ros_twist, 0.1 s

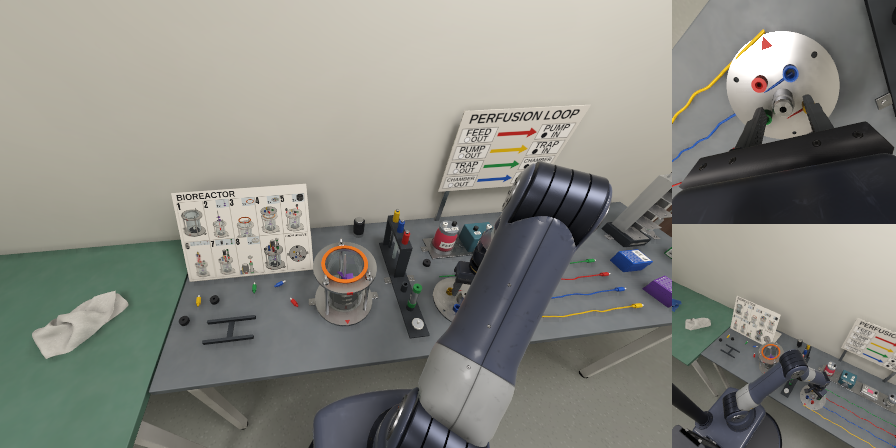R 417 -306 46, 0 1 -100, 32 95 1, 55. Base. Head -7 44. Camera 23 143 763, 72 -8 -69, -11 -99 0

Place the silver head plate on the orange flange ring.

twist: {linear: {x: 0.000, y: -0.001, z: -0.034}, angular: {x: 0.00, y: 0.00, z: 0.00}}
gripper: {position: 0.054}
cmd_vel: {linear: {x: 0.000, y: 0.000}, angular: {z: 0.00}}
head: {pan: 0.00, tilt: 0.00}
